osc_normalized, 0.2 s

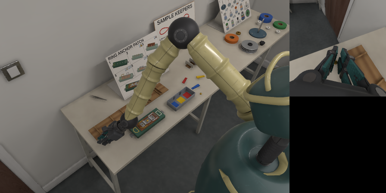R 682 200 858, 42 49 -76, 76 -65 0, 11. Camera 68 470 1943, 48 -45 -75, -69 -73 0

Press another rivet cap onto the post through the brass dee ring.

[-0.049, -0.219, 0.111, -0.007, -0.009, 0.085, 1.00]
